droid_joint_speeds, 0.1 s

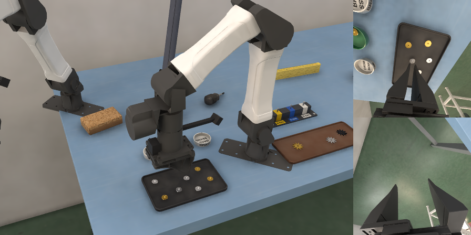R joints 1 22 78 77 89 -3, 398 -294 121, 6 2 -100, -7 100 2, 75. L joints 41 1 122 56 90 -2, 229 159 41, 1 0 -100, 68 73 0, 11. Camera 875 401 694, -75 -31 -58, -38 92 0

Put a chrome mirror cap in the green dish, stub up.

[0.00, 0.00, 0.00, 0.00, 0.00, 0.00, 0.00, 0.00, 0.04, 0.07, -0.09, 0.00, 0.00, 0.86]
